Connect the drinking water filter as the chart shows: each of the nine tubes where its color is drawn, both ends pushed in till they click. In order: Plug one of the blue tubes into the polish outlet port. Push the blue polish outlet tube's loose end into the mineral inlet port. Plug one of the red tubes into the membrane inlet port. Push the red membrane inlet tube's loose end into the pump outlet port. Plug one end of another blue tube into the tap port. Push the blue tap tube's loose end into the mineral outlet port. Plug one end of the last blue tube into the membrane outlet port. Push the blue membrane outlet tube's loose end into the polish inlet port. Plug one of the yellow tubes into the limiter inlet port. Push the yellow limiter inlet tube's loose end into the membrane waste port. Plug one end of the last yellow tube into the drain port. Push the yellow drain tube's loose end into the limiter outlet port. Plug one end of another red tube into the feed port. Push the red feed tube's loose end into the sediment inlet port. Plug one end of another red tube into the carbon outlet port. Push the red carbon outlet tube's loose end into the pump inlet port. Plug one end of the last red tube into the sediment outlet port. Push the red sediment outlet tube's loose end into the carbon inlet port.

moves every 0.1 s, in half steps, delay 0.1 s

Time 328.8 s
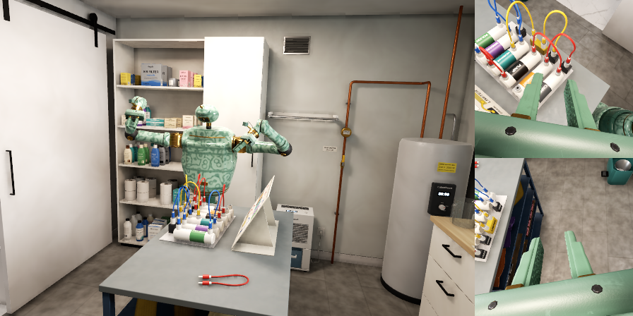C510 R341537712499567426401492493028e315556790 L501560683430565471468508594029e581564741

L520472523501496497500
L511484515
hold
hold
hold
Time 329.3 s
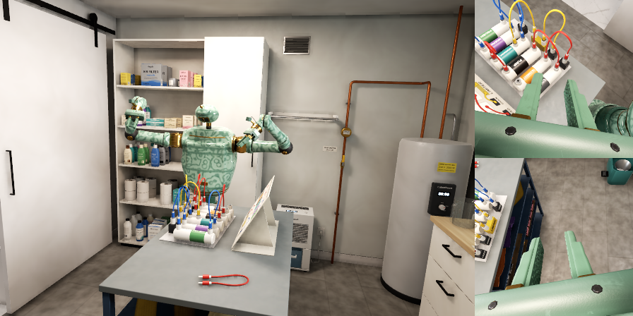C510 R341538712499567426401492493028e315556790 L505554688432566469466508594029e583562745

B500501500
B500504500
B500508500
B499513499
B499518499
B499523499
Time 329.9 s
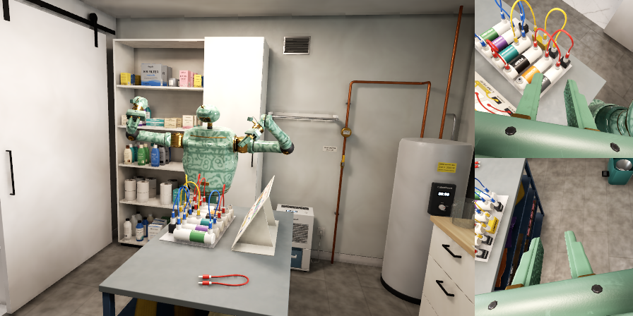C510 R345538712499567426401492494028e321556789 L508554687432566470466508594029e588562744

B499527500
B498531499
B498535499
B498539499
B498542499
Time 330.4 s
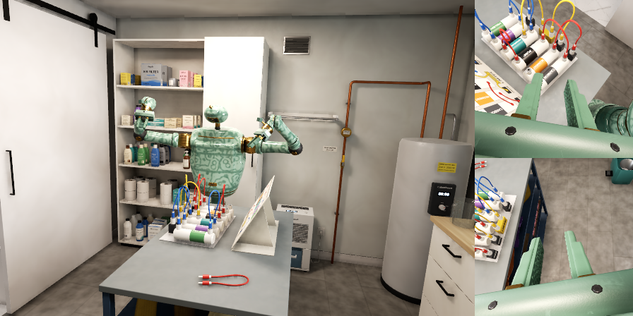C510 R359538710499567426401492494028e333556788 L522554685432566470466508594029e601562742

B498545498
B498549498
B497551498
B497553499
B497556499
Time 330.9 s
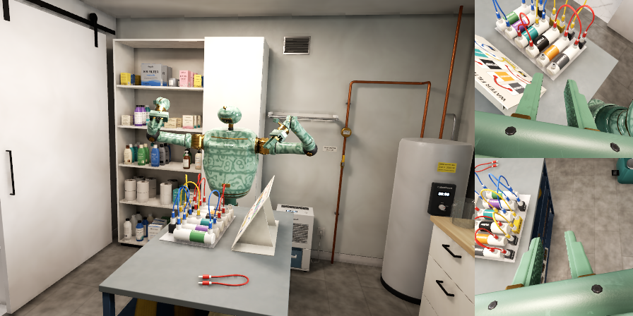C510 R385538707499567426400492494028e363556785 L548554681431566470467507594029e630562737

B498557498
B498558498
B497559498
B497559498
B497559498
